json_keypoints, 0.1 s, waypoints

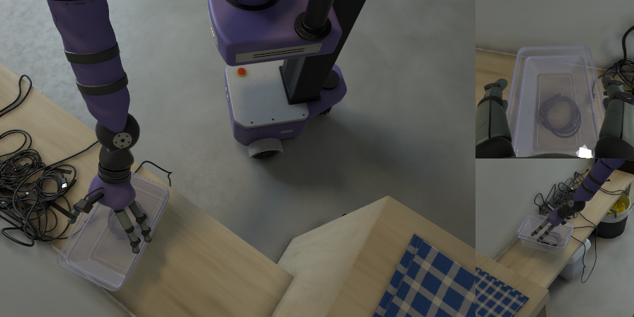R 481 531 115, 37 58 -73, 84 -54 0, 126, tips 18 -81 143, 18 81 143, -18 87 139, -18 -87 139. Camera 214 654 787, -7 -34 -94, -99 17 1
{"arm": {"points": [437.0, 462.3, 202.5, 419.6, 570.5, 114.6, 543.0, 492.2, 115.2], "thumb": [18.4, -81.1, 142.7], "index": [18.4, 80.9, 142.7], "middle": [-18.4, 87.5, 139.0], "ring": [-18.4, -87.3, 139.3]}}

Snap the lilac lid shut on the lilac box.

{"arm": {"points": [450.8, 461.3, 193.4, 428.8, 570.7, 108.1, 552.8, 493.5, 102.2], "thumb": [18.4, -81.0, 142.9], "index": [18.4, 81.0, 142.7], "middle": [-18.4, 40.0, 152.1], "ring": [-18.4, -38.2, 152.5]}}
